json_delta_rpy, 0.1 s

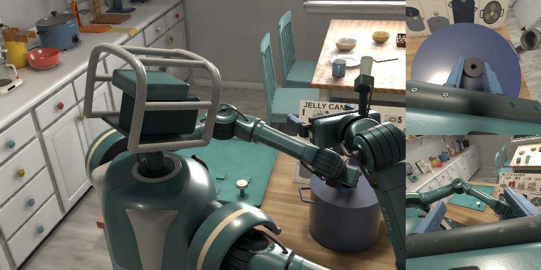R 291 -205 1454, 45 86 -24, 89 -46 1, 110. L 613 -73 1062, 70 12 -70, 17 -99 0, 33. Base. Camera -344 -677 1876, 51 69 -51, 78 -63 -8

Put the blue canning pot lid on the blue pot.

{"left": {"position": {"x": 0.0, "y": 0.0, "z": -0.5}, "grip": 0.48}}
